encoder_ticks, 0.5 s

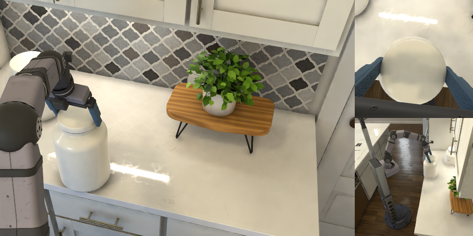R joints 29 16 95 -8 51 22, 485 -265 269, 24 -25 -94, -73 -69 0, 118. Torso joints 918. Camera -413 -4 1104, 61 -42 -67, -53 -85 6
2376,2224,3124,1962,2625,2294,118,918

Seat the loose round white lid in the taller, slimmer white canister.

2375,2227,3137,1960,2610,2297,100,918
